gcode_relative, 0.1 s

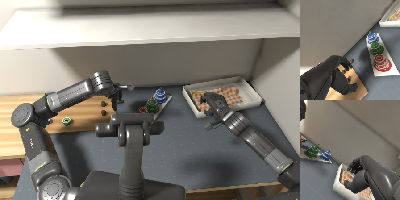R 626 -197 107, 54 30 -79, 69 38 61, 30, tips 15 24 124, 21 69 125, 4 69 125, -13 70 122, -28 72 109. L 557 184 122, 1 0 -100, -100 -10 -1, 48, tips 15 -15 125, 24 -78 126, 7 -79 125, -9 -40 65, -21 -39 59. Base. Camera -198 -105 855, 73 14 -67, 19 -98 1

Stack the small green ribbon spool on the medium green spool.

T1 G91 G1 X0.1 Y0.3 Z0.0 A0.0 B0.0 C0.0 S30.2
T2 G91 G1 X-4.8 Y19.8 Z-1.8 A0.0 B-0.1 C-0.4 S48.3
